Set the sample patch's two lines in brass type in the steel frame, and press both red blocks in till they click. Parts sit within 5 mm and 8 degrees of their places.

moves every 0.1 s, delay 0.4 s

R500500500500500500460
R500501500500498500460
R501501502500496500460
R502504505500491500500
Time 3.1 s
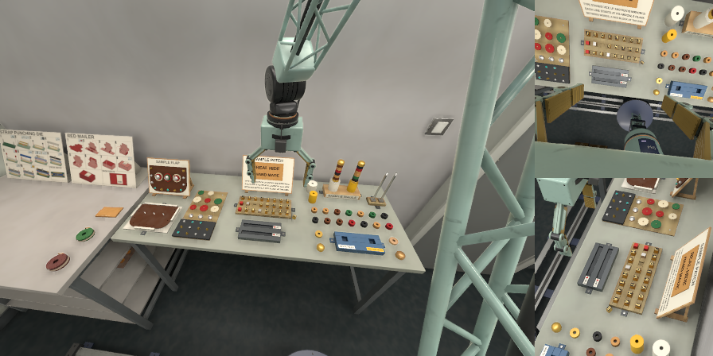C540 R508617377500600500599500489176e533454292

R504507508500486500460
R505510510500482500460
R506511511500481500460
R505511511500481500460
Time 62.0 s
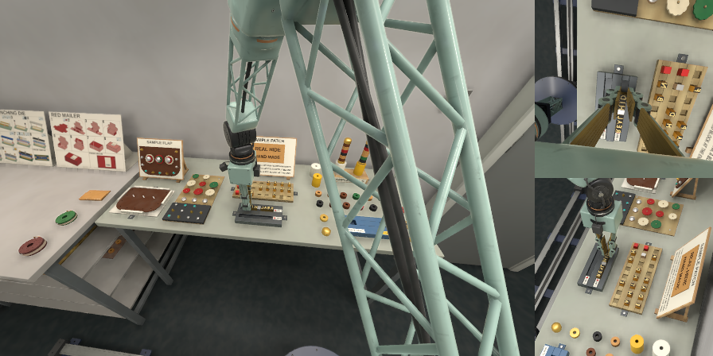C540 R475654384500600500511500599016e506475321

hold
R500497500
R500491500
R504486503
R510485508
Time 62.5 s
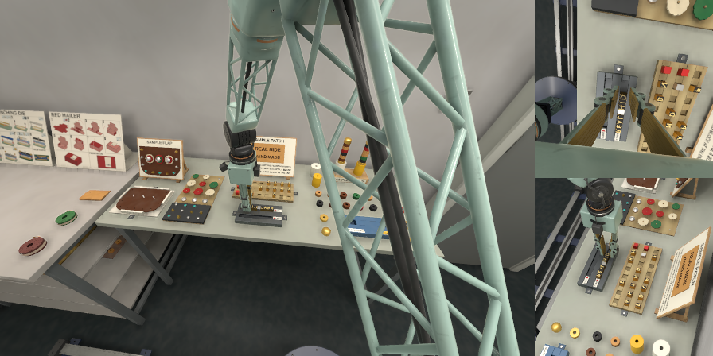C540 R475654384500600500511500599027e506475321

R521488517
R532494526
R540499533
R543501536
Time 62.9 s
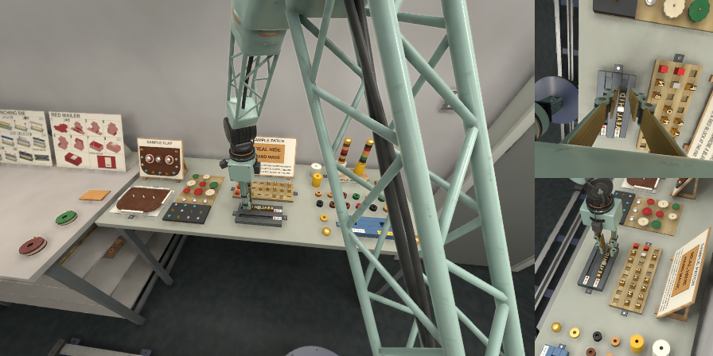C540 R476651385500600500511500599027e508473320

R544500536
R544500536
R544501536
R544501536
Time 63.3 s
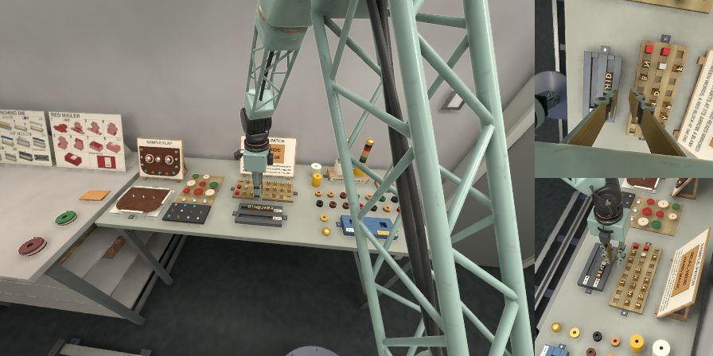C540 R490648395499600499511501599027e515474323

R542501535
R539502533
R530504526
R518505515
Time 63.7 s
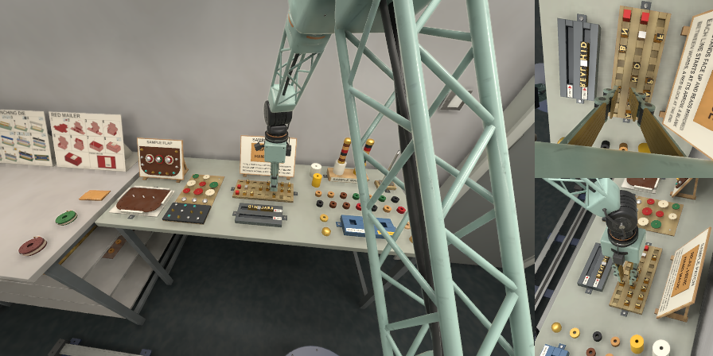C540 R508648410499600498511502599027e526477332

R507506505
R501504501
R499502500
hold
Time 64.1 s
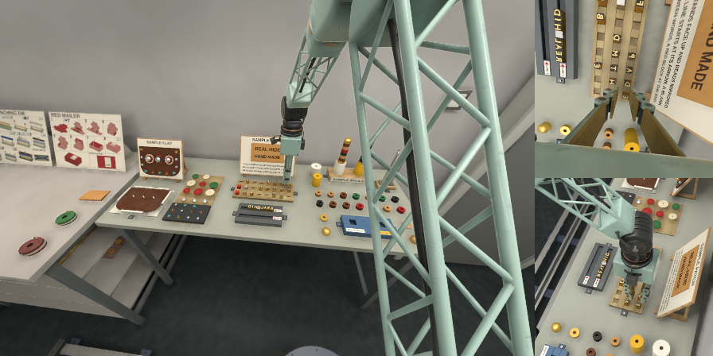C540 R522649422499600498511502599027e534482339

hold
hold
R500506500
R500512500
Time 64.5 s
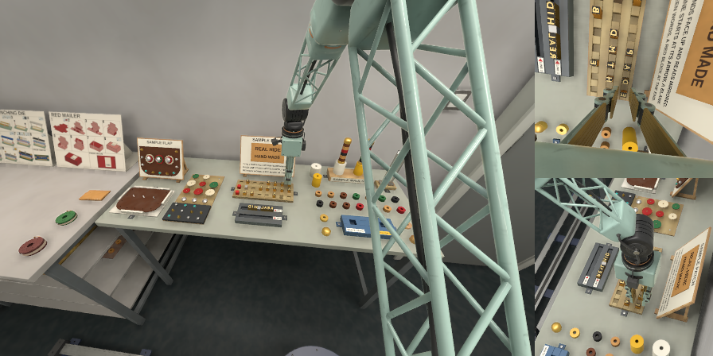C540 R523651423500600499511501599027e535483340

R500513500
R500508500
R500504500
hold
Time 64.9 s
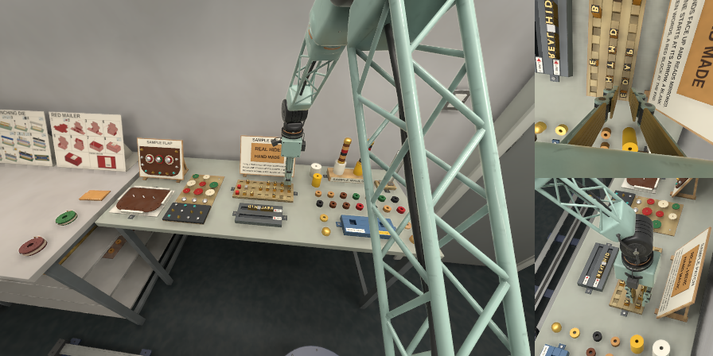C540 R523652423500600500511500599027e535483341

hold
R500500500501500500487
hold
R500500500500500500500
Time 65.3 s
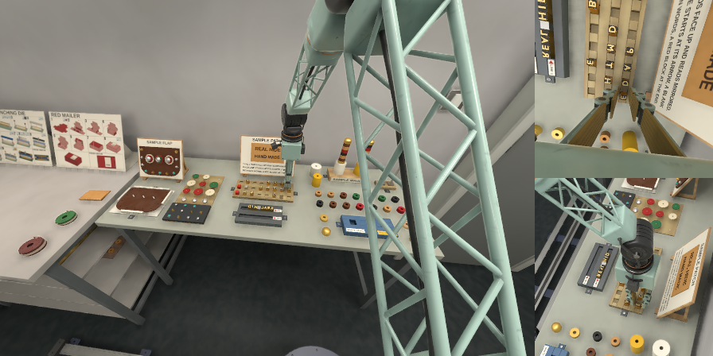C540 R523655423500600499511501599027e534485343

hold
R500499500
R500493500
R499486499
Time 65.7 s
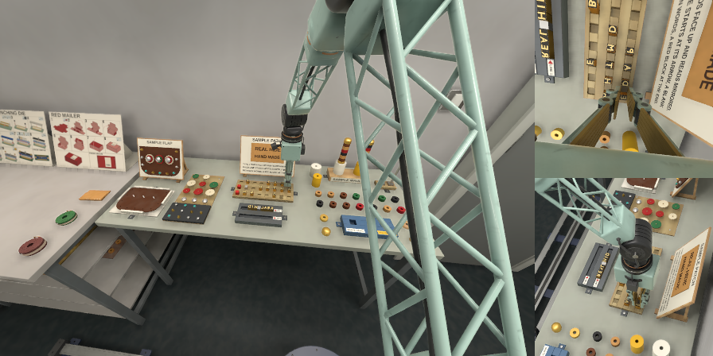C540 R523655423500600500511500599016e534485343

R493478495
R485475488
R471481478
R460492470
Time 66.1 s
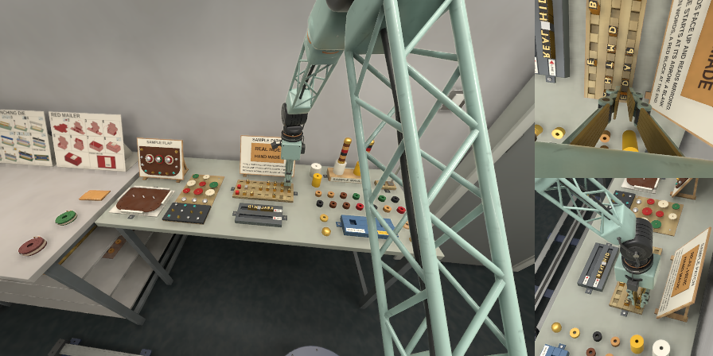C540 R523654423500600500511500599016e534485342

R453499466
R453500464
R452499464
R452500464
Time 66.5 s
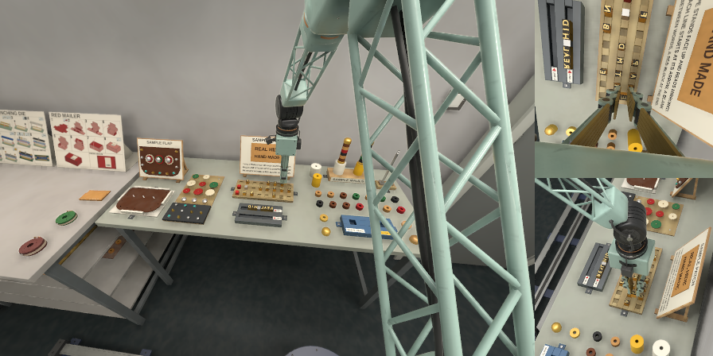C540 R514646417500600501511499599016e532479335

R452500465
R453500465
R456501466
R461502470
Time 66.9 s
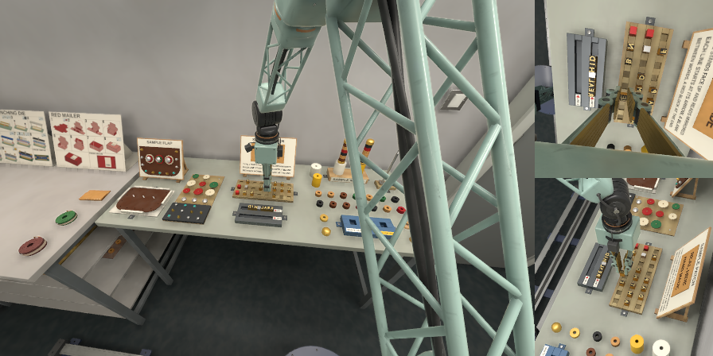C540 R495646402501600501511499599016e521474326

R474504481
R487505491
R496505498
R499503500
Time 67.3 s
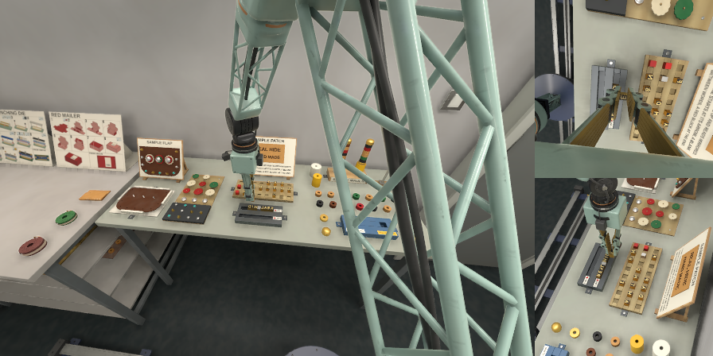C540 R477646388502600501511499599016e510472319

hold
hold
hold
R500506500
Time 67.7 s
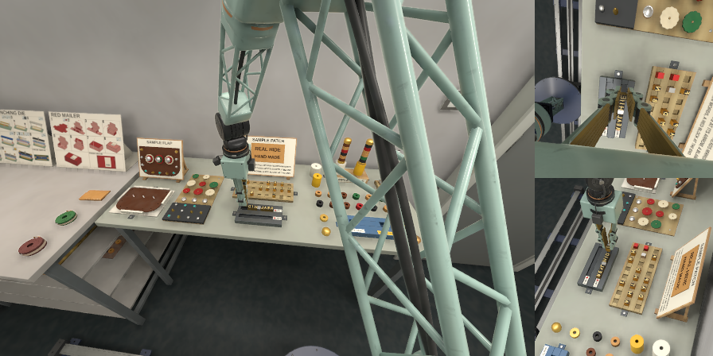C540 R471648384501600500511499599016e506472317

R499511500
R499514500
R500512500
R501510500
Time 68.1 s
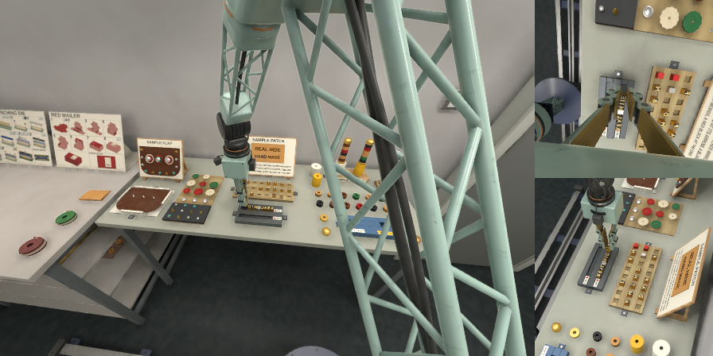C540 R471648384500600500511500599016e506472317

R501507500
R501503499
hold
R501500500
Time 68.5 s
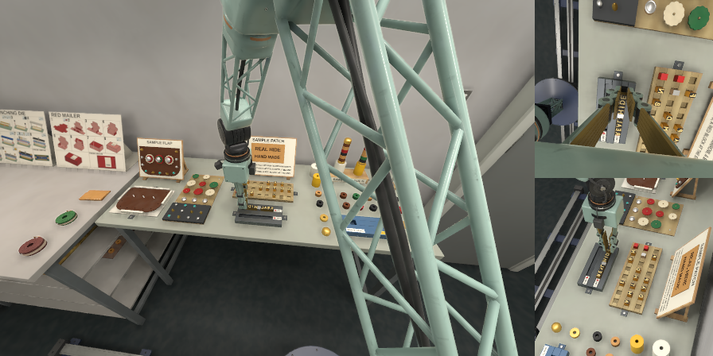C540 R471653384500600500511500599016e505475320

hold
hold
hold
hold
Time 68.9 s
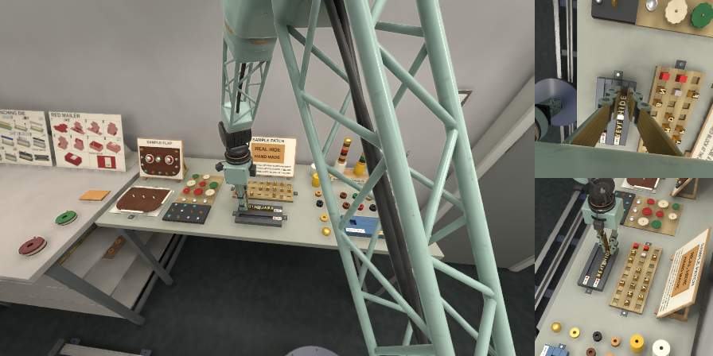C540 R471654384500600500511500599016e504476321

R500500500500500500511
hold
hold
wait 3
R500497500
